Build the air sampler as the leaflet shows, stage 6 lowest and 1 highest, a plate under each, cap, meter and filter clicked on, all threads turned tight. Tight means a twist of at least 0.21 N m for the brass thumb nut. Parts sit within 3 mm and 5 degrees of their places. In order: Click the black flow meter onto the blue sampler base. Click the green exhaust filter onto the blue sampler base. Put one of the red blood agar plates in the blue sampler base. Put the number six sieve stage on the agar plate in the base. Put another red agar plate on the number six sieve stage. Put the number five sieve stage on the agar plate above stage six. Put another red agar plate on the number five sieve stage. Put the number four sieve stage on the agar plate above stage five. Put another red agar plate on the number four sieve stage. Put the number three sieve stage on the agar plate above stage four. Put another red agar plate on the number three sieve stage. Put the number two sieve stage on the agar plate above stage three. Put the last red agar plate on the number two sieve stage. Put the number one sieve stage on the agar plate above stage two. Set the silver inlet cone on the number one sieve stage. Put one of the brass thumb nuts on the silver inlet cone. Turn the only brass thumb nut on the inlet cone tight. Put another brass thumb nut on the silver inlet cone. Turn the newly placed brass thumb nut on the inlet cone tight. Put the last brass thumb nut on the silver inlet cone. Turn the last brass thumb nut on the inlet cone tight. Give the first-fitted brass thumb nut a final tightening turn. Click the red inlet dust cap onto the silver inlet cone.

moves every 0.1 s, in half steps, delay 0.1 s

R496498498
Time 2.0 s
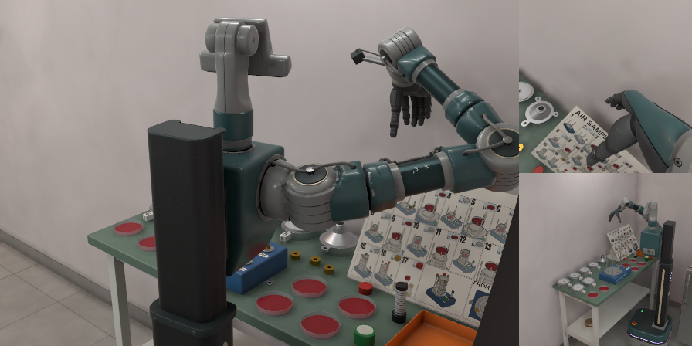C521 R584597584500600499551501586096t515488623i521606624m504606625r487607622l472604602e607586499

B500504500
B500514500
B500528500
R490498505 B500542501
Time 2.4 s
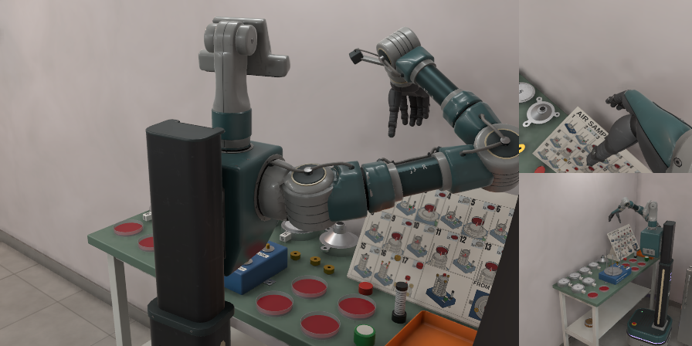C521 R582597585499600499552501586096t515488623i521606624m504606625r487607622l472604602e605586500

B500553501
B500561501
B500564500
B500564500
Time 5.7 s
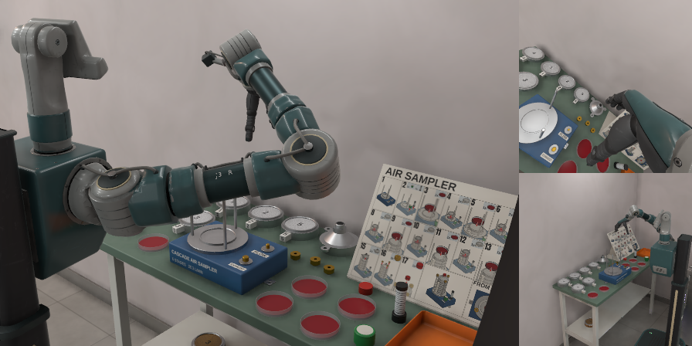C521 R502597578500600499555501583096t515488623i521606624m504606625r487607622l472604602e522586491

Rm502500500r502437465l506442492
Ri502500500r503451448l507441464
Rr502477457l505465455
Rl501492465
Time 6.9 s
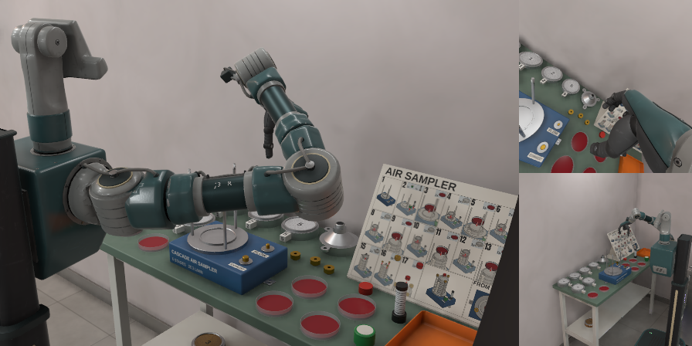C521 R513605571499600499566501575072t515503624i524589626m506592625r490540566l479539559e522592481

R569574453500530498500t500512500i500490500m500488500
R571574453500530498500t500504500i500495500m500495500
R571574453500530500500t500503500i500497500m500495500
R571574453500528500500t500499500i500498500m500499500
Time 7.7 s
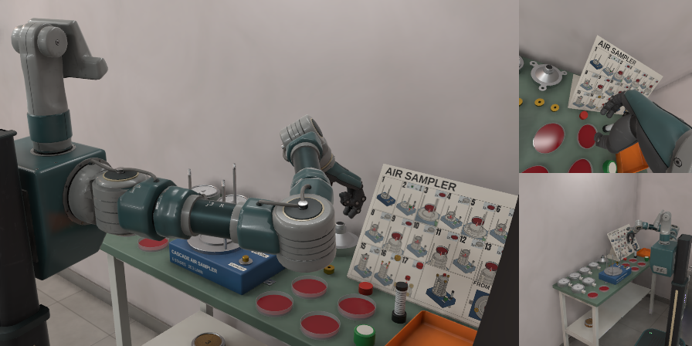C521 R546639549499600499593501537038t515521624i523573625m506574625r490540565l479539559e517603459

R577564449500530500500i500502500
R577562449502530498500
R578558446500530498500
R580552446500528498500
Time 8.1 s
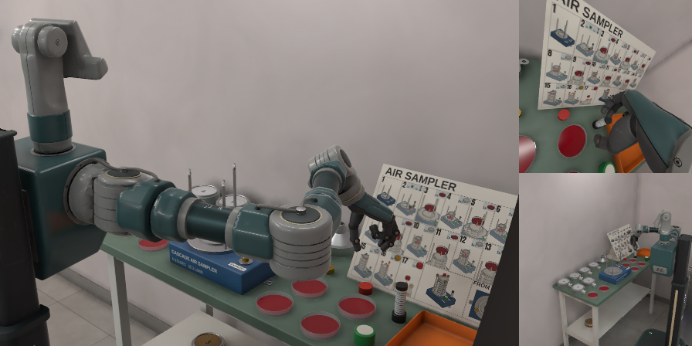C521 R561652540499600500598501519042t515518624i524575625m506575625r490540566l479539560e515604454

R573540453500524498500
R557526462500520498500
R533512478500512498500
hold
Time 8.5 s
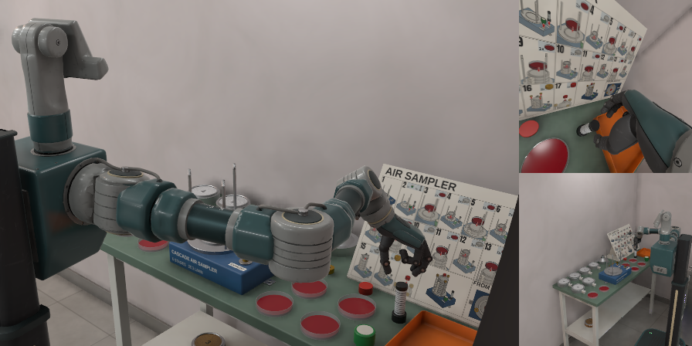C521 R577661529500600500600500500042t515518624i524575625m506575625r490540566l479539560e515605454

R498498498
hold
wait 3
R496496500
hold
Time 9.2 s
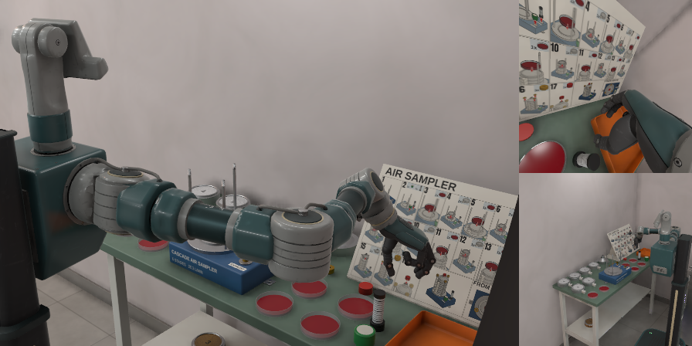C521 R578662529500600500600500499042t515518624i524575625m506575625r490540566l479539560e515605454

hold
R496498500
hold
R492496497
R477490490
R461488483
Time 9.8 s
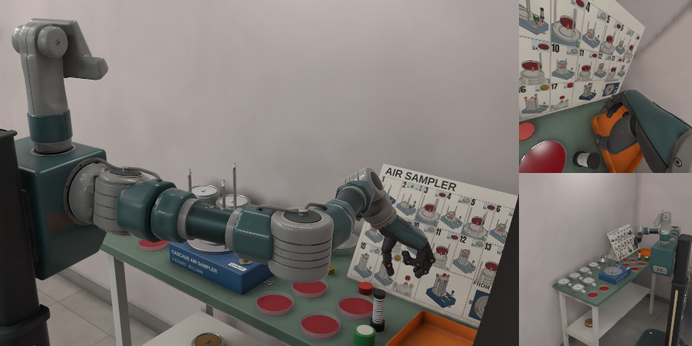C521 R577661529500600500600500499042t515518624i524575625m506575625r490540566l479539560e515605454

R448496478
R444504476
R450506477500500502500
R465504484
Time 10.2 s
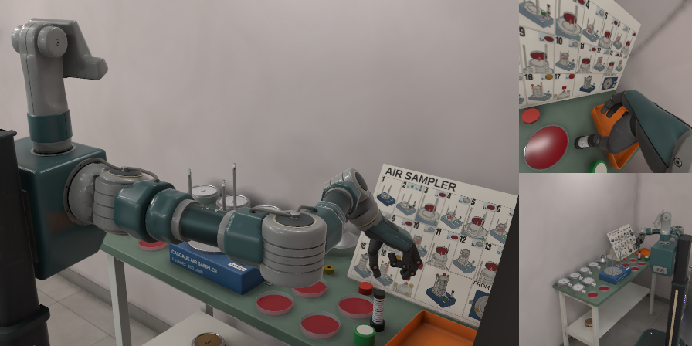C521 R568660525501600500600499499042t515518624i524575625m506575625r490540566l479539560e511604447

R481502493
hold
hold
hold
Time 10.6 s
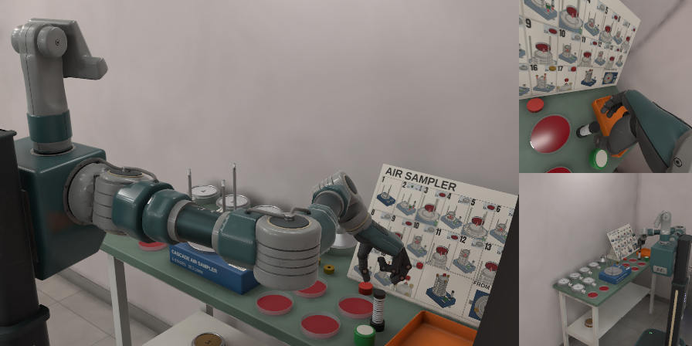C521 R563661523500600500600500499042t515518624i524575625m506575625r490540566l479539560e509603445

R498522498
R498546498
R498560500502502498500
R498558502
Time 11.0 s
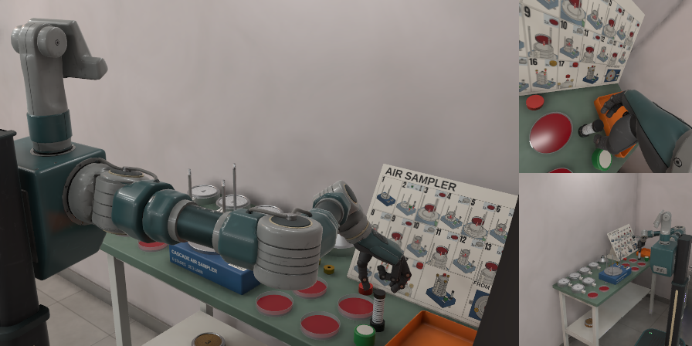C521 R564668523500600500600500499042t515518624i524575625m506575625r490540566l479539560e509603445

R496550500500500500500
R496534498t500503500i500497500m500497500
R498516498t500508500i500491500m500492500
R498504500t500512500i500488500m500488500
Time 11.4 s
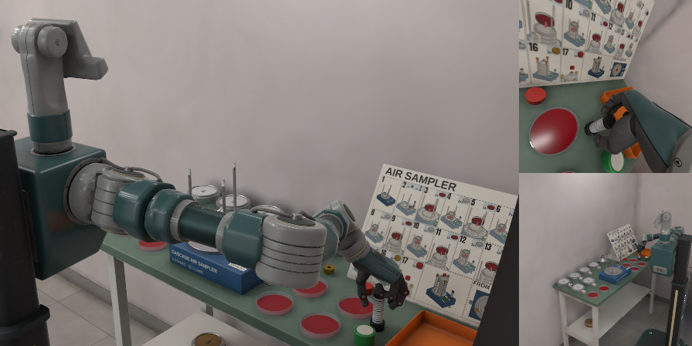C521 R563677523500600500600500499039t515520624i524574625m506574625r490540566l479539560e511604447

Rt500511500i500488500m500488500
Rt500509500i500494500m500495500
Rt500503500i500496500m500496500
Rt500506498i499496499m500496498r500500499
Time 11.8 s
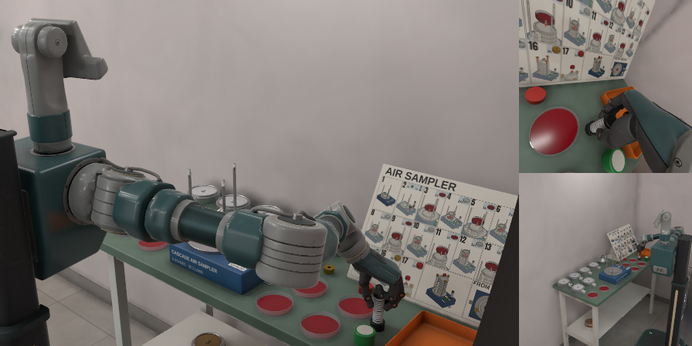C521 R564677523500600500600500499017t515530625i524562626m506563626r490540566l479539560e511604447

Rt502520492i498489496m500489495r500500497l500500498
Rt503531486i498485493m499484492l501500497
Rt503527488i498487494m499486493r500500497
Rt502520493i498489496m500488495r500500497l501501497
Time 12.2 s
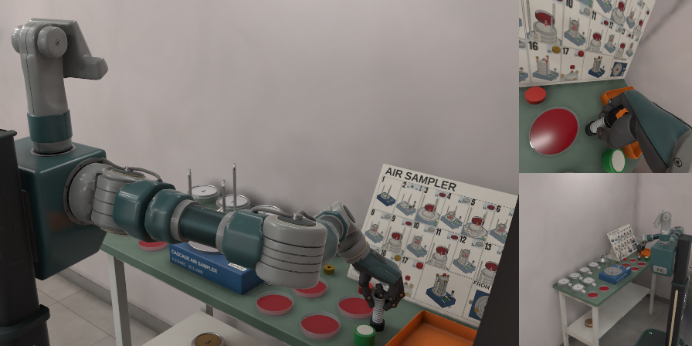C521 R564677523500600500600500499013t515532624i524560625m506561625r490540564l479539558e511605447

Rr500500497
Rr500500497l500500498
R498494498t501519494m499489496r500500497l500500498
R496474500500496498500t501518494i499490497m499490496l500500498
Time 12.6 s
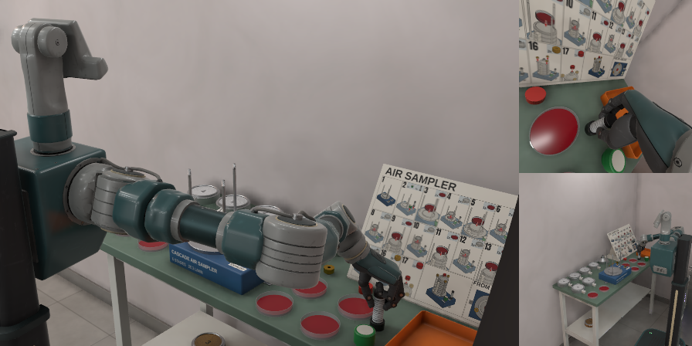C521 R564677523500600500600500499014t516532624i523560625m506561625r490540560l479540555e511604447

R490452507500490498500t501517494i499491497r500501497l500501498
R475442522500478500500t501516495i499492498m500492497l500501498
R461442539500468500500t500515495
R449450552500462500500t500516494m500491496r499501499l500501499
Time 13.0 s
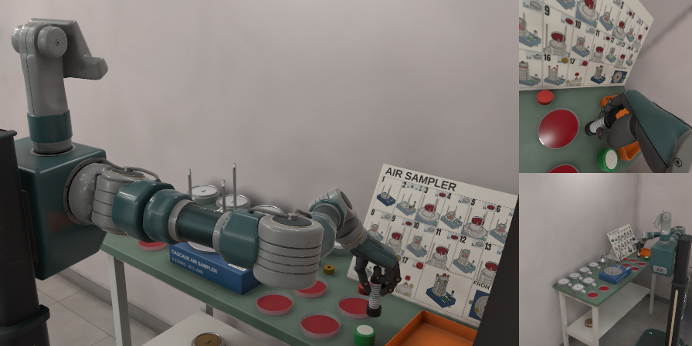C521 R561668526500600500600500510014t516532624i524560625m506561625r490541557l478541552e509603445

R442460558500460500500t501518494i498491497l500501499
R440468562500460500500m500490495r500501499
R440472562500462500500t501520493i498490496m500489495r500502499
R438474562500462500500t500514496i499493498m500492497
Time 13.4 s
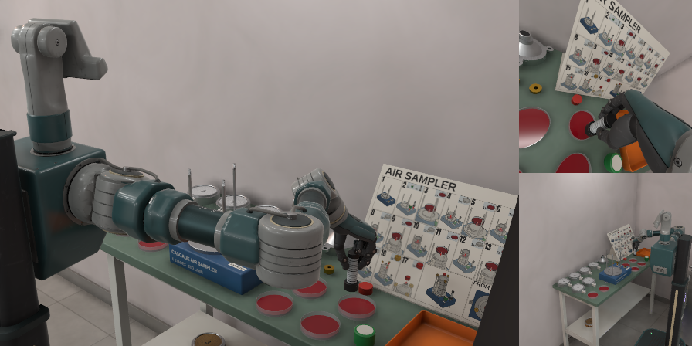C521 R551661536500600500594500534014t515532624i524560625m506561625r490541556l478542551e510603446

R438476562500460500500
R438478562500460500500
R438480562500462500500t501514496
R436480565502462502500
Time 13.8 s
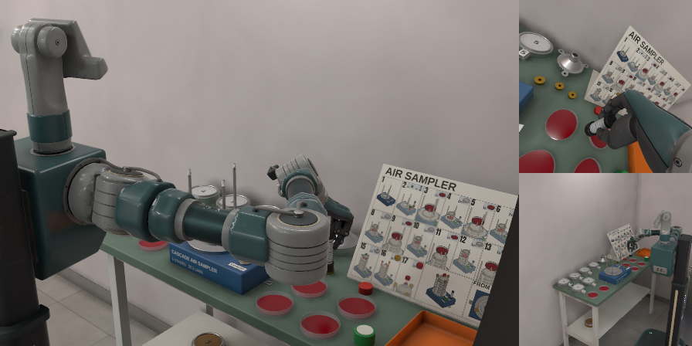C521 R537656551500600500578500562014t515531624i524560625m506561626r490543556l478542551e513605452

R436482563502462502500
R438482562500460500500t501512496i499495498m500493497
R438484564500460500500e520504551
R438486564500462500500t501512497e520498553
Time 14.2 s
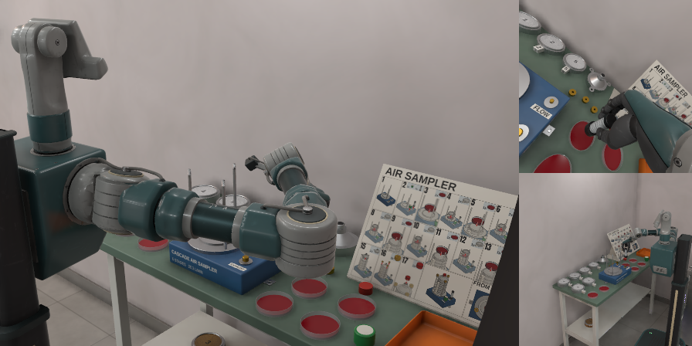C521 R524652565500600500557500582014t515531624i524560625m507561625r490543556l478542551e517607460

R436486563500462500500t501513496i498494498m499493497e516502555
R436486563502462500500t501516495m499492496e514508559
R438488560502462500500i498493498e512506559
R449490552500468500500
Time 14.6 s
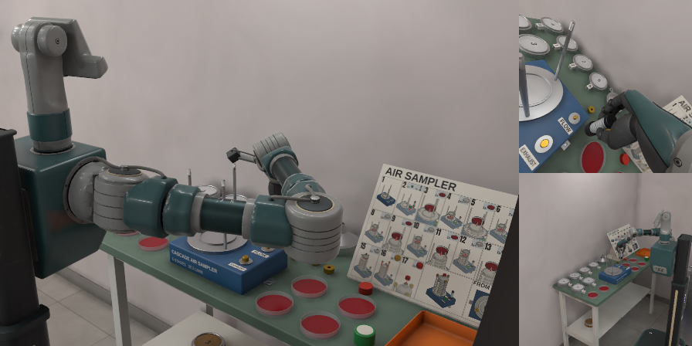C521 R511650579500600500533500595014t515531624i523560625m506561625r490543556l478542551e521607473

R461490539500476500500t501517495
R477494522i499492497m500491496
R490498507502496500500
Rt501516495
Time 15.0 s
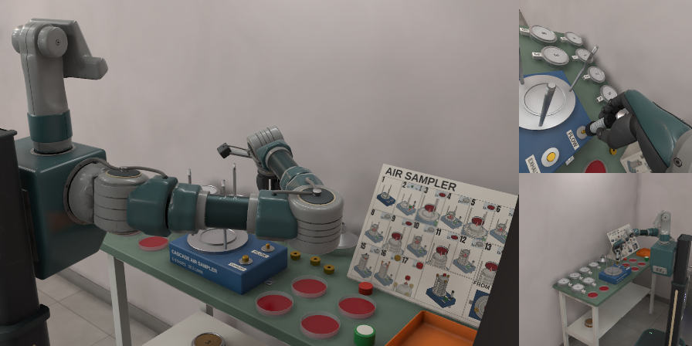C521 R505648586500600500519500598014t515531624i524560625m506561625r490543556l478542551e523608482

hold
hold
Rt501515495i499493498m499492497
R496510498
R496532496
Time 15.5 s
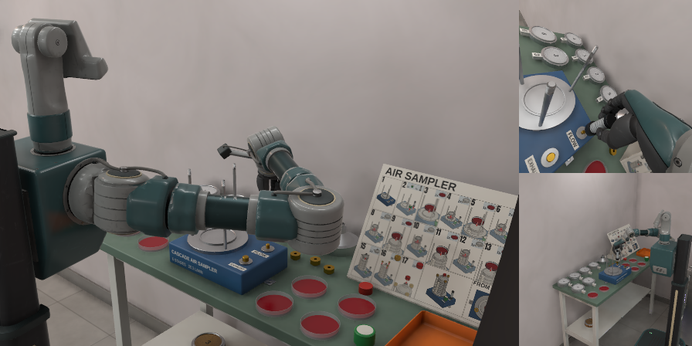C521 R505649586500600501518500598014t515531624i524560625m506561625r490543556l478542551e523608482

R496546494502500502500
R498546496
R498536498
R498526500t501514496
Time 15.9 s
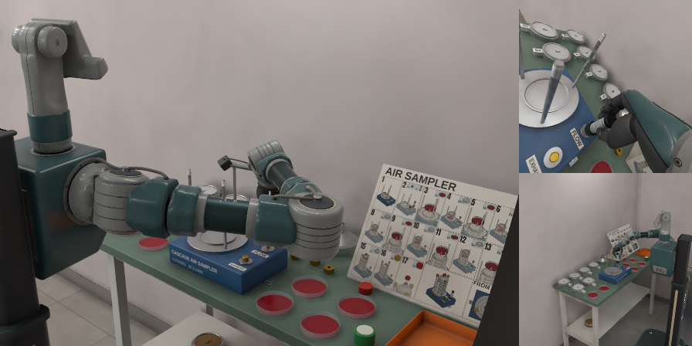C521 R505657585499600502518499598014t515532624i524560625m505561625r490543556l478542551e522611480

R498520500
R498518498
R498518498
R498522498
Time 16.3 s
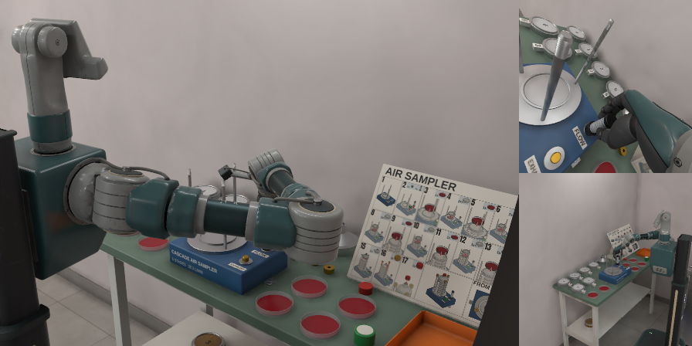C521 R505661585499600502518498598014t515531624i524560625m505561625r490543556l478542551e522612480

R498524498t501517494i498492497m500492496
R498524498t501520494i498491497m500490496
R498514498t502523492i498490496m500489495
R498498498t503527489i497487495m500487494
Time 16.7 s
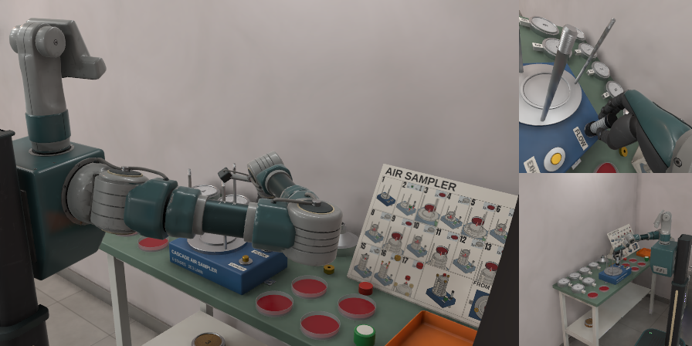C521 R505662585499600503518497598013t515531624i524559625m505560624r490543556l478542551e522613480

R498494498t503527489
R498494498
Rt502523491i498489496m500488495
Rt502519494i499490497m500490496
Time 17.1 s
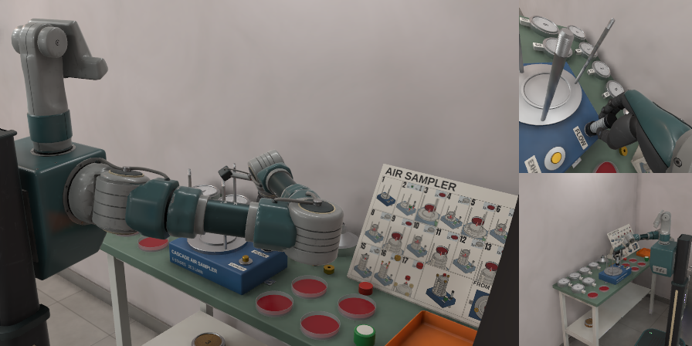C521 R505662585498600501518499598013t515532624i523560625m506561625r490543556l478542551e522613480

Rt502520493i498490496m500489495
Rt501510497i499495498m500494498
Rt499500500i499500500m499500500
Rt500499500i500501500m500501500
Rt500499500i499501500m500501500
Rt500498499i500502499m500502499
Rt500498499i500502499m500502499
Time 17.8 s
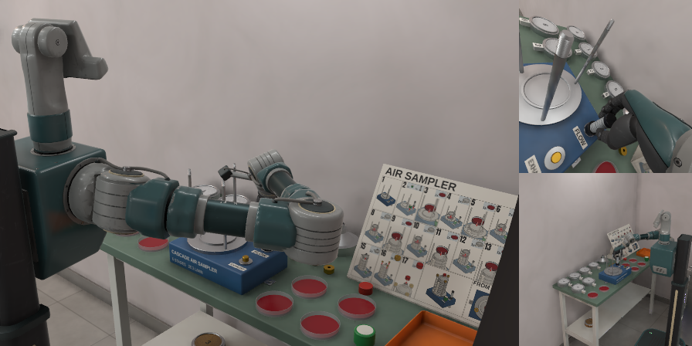C521 R505661585499600502518499598017t515530624i524562626m506563626r490543556l478542551e522612480

R498486500t500492500i500509500m500509499r500499504l501498502
R498464500t500489501i500513500m500512500l500499503
R496438500i500510501r500498507l501498506
R496420498i500505500l500500504
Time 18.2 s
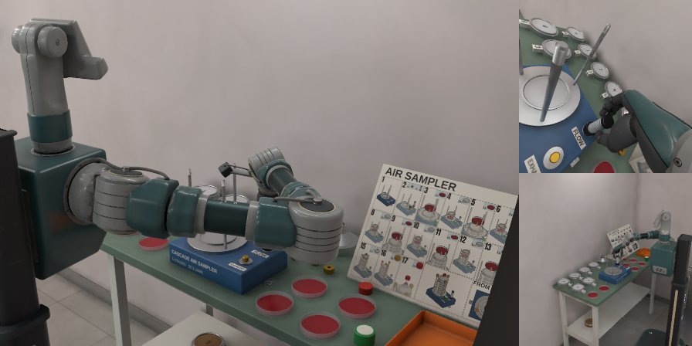C521 R505658585499600502519499598032t515523624i524570625m506571625r490542559l478541553e522611480

R496408498m500501500r500500503l500499502e502468506
R496404498r500500502l500500502e503466508
R496404500r500500502
R496408500r500499503
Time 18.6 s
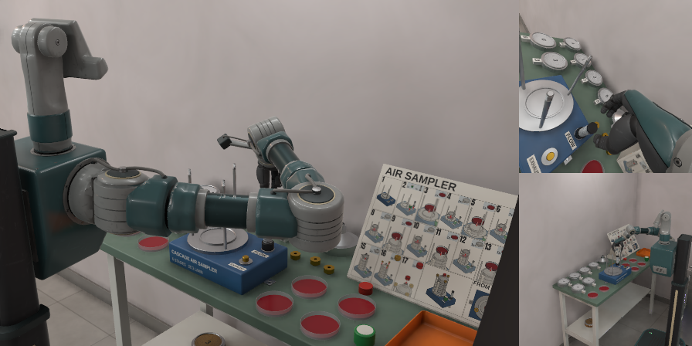C521 R505640585499600502519498598042t515518624i524575625m506576625r490541563l478540557e523605481

R498420500l500500501
R498440498
R496464498
R496484500l501499501
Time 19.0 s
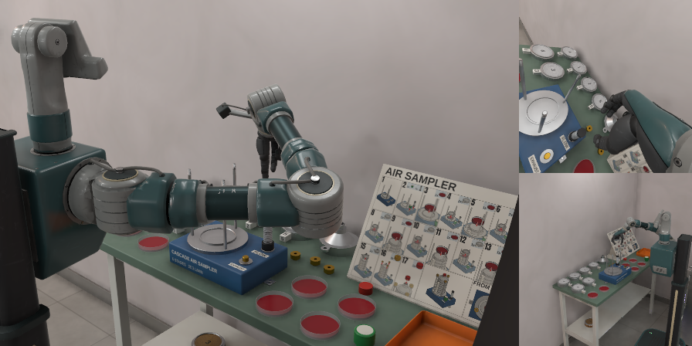C521 R505624585499600502519499598043t515518624i524575625m506576625r490540566l478540559e523601485

hold
hold
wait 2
R498498498
R498488498e500488496
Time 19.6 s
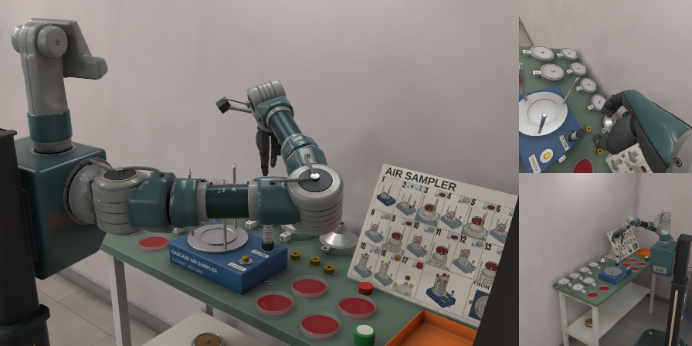C521 R505622585499600502518499598043t515518624i524575625m506576625r490540566l479539559e523600485

R496472500e500470496
R496458500e500458498
R496456500e500458498
R498464498e500464496
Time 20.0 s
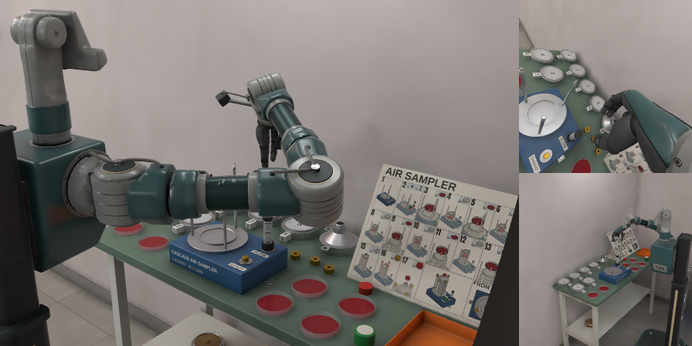C521 R505618585499600502518499598043t515518624i524575625m506576625r490540566l479539559e523595485

R498480498e500482496
Re500496496
hold
R496498500
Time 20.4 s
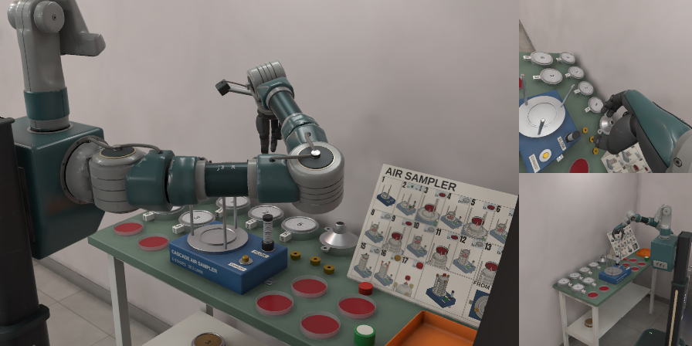C521 R505612585499600502518499598043t515518624i524575625m506576625r490540566l479539559e523590485

hold
Rt500499500i500501500m500501500
R507506483500504500500t500493500i500507500m500507500
R519516463500510500500t500490500i500510500m500510500
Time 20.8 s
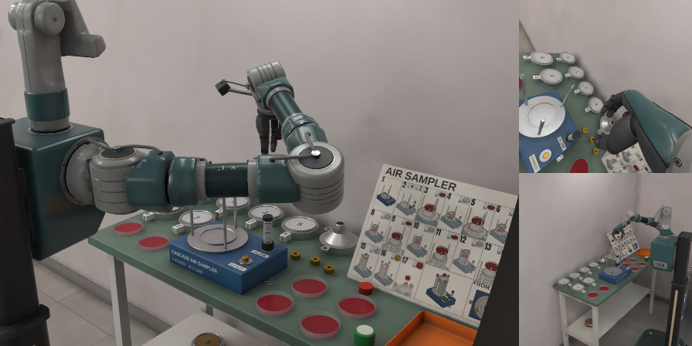C521 R505612585499600502518499598043t515518624i524576625m506576625r490540566l479539559e523590485

R534534439500518498500
R541554427500524498500
R545568423498526500500
R545570423498526500500
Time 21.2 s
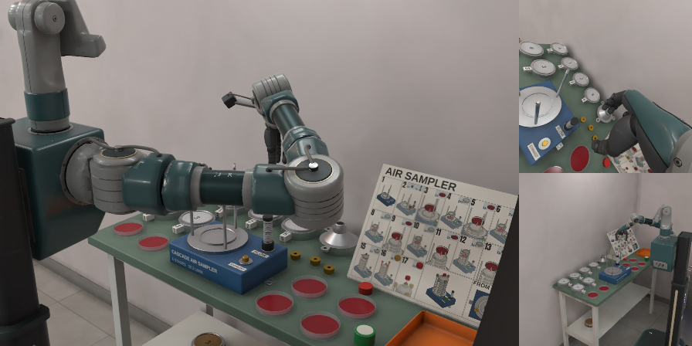C521 R512619574500600502530499595062t515509624i524585625m506585625r490540566l479539559e521592472

R545570423500526500500
R545570423500526500500
R545568423498526498500
R545568423498526498500
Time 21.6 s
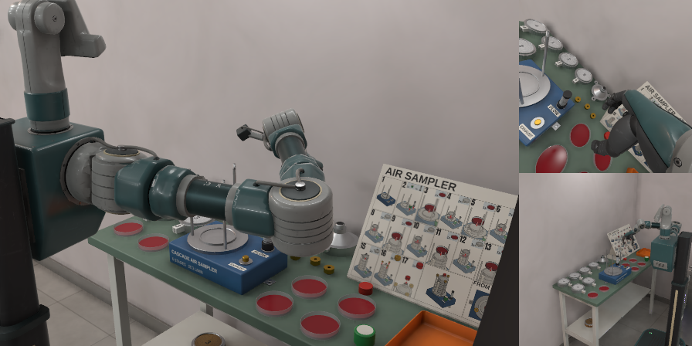C521 R520632560499600501545499589062t515508624i524585625m506585625r490540566l479539559e514594453

R545568421500526500500
R547566421500526500500
R548564418500526498500e460488449
R548564418498524498500e465492460
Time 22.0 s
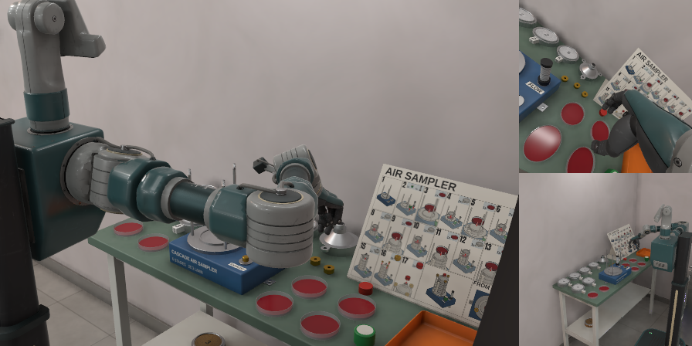C521 R532648541499600501563500577062t515508624i524585625m506585625r490540566l479539559e505591440

R548560418498526500500e467492462
R548558416500526500500
R550554414500526500500
R550550412498526500500
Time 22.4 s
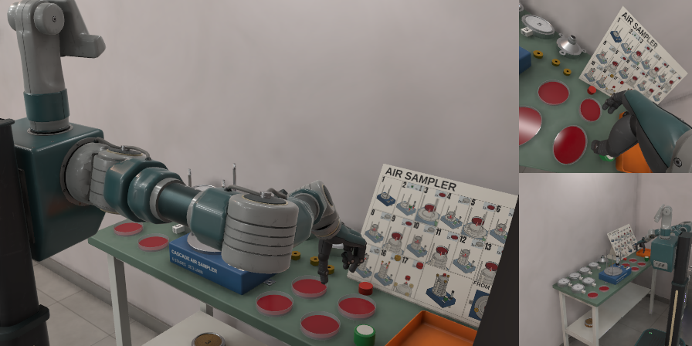C521 R542662524500600500577500564062t515508624i524585625m506585625r490540566l479539559e498589432

R547540423498522498500
R538526437500518498500
R521512462500512500500
R507504483
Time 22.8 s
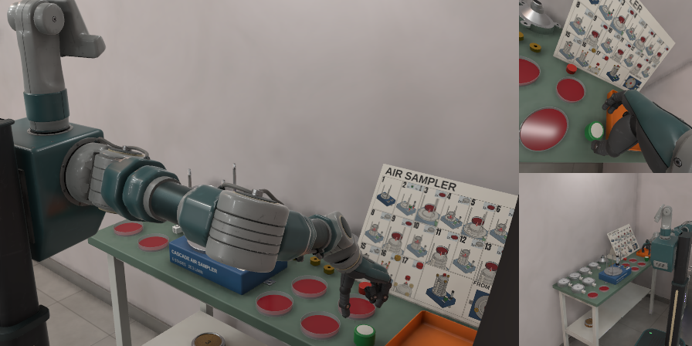C521 R551670509500600500585500552062t515508624i524585625m506585625r490540566l479539559e495587428

hold
hold
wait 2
R498500502
hold
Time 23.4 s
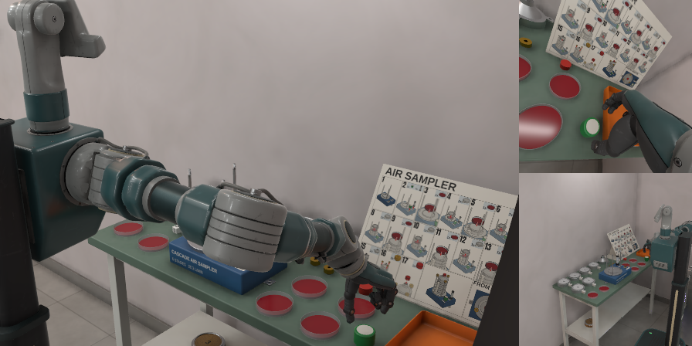C521 R553671505500600500587500549062t515508624i524585625m506585625r490540566l479539559e494586428

hold
R498498502
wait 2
R496514502
R494534504
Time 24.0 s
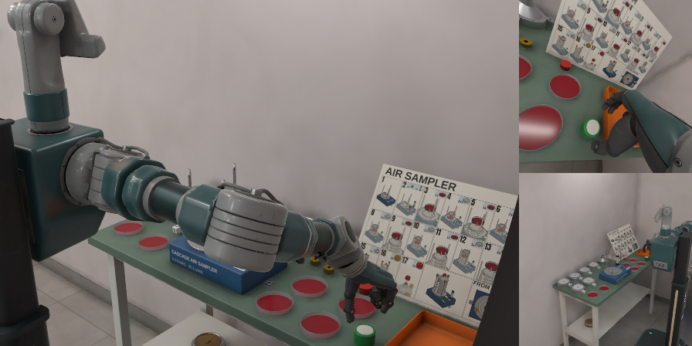C521 R554671505500600500587500549062t515508624i524585625m506585625r490540566l479539559e494586428

R496550504e517518513
R496554504500500498500
R498546502
R496536500t500502500i500499500m500499500
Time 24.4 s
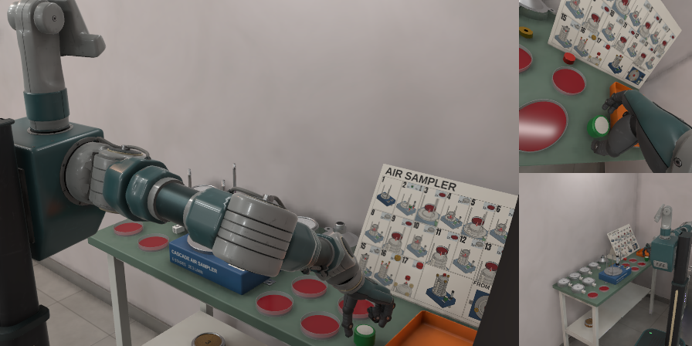C521 R553681506500600500587500549062t515508624i524585625m506585625r490540566l479539559e497589431

R496520500t500507500i500493500m500494500
Rt500513500i500488500m500488500
Rt500512500i500488500m500488500
Rt500510500i500493500m500490500
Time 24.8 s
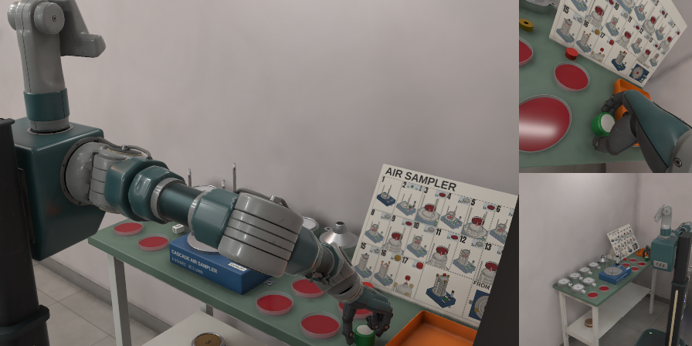C521 R553685506500600500587500549046t515517625i524577625m506577625r490540566l479539559e499590433

Rt500506499m500498500r500500499
Rt501521495i499491498m500491497r500500497l500501498
Rt503535488i498483496m500484494l501500497
Rt503537486i498481495m500481493r500500497
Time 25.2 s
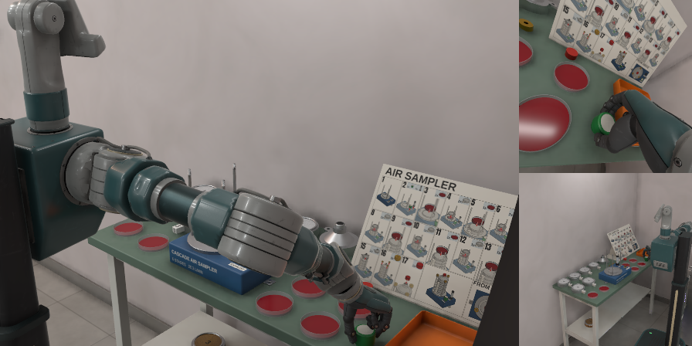C521 R553685506500600500587500549037t515522624i524573625m506574625r490540565l479539558e499590433

Rt504538485i497478494m499478492r500500497l501500498
Rt503533488i498481495m499480493r500500497l500500498
Rt502525492i498485496m500484495r500500497l500500498
Rt501521494i499487497m501487496r500500497l500500498
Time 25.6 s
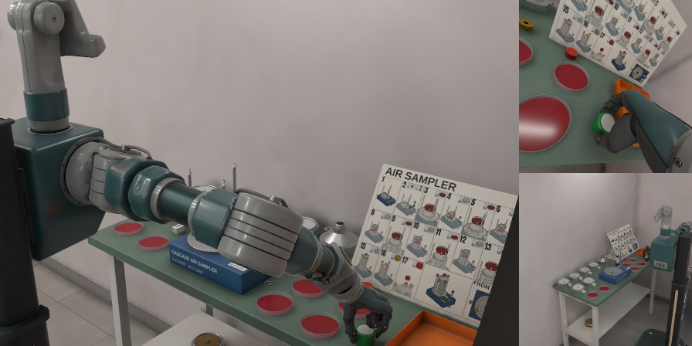C521 R553685506500600500587500549035t516522624i524572625m505574625r490540561l479539555e499590433

Rt501519496i498490498m501489497l500501498
Rt501518496i498491498m500490497r500501497l500501498
Rt501517496i498492498l500501498
R498500498m500491497l500501498
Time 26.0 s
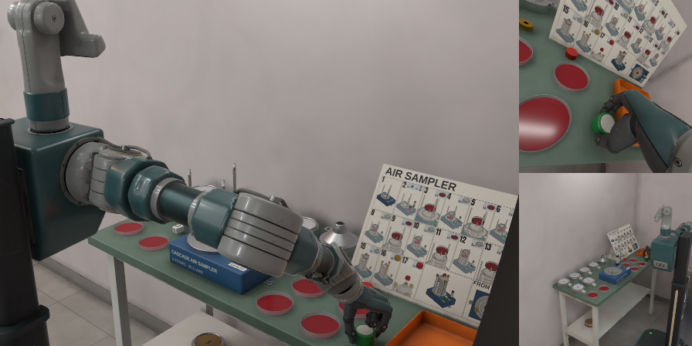C521 R553685506500600500587500549037t515521624i524571625m506573625r490540558l479540553e499590433

Rt501519496r499501499
Rt501522495i499489498m500488497l500501499
R498498500t502524494i499488498r500501499
Rr500501499
R496492502500498500500t502523494i498489498m500488496r500502499
